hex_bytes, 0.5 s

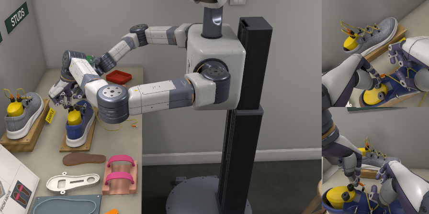R -395 731 1197, -24 72 -65, -97 -20 13, 8, tips 17 31 107, 18 63 108, 6 43 74, -10 41 66, -22 39 60. L -397 728 1137, 17 98 3, 98 -18 5, 0, tips 18 -38 125, 16 -52 126, 6 -44 68, -10 -41 60, -22 -40 54. Base. Camera 870, -1 54 84, 100 1 0

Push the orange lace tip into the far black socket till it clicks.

82988A5A77837807EEEC280080080080080080080080080080080080080080080043B7E64948D379C8F9FFF7F480B801800800800800800800800800800800800800800800800
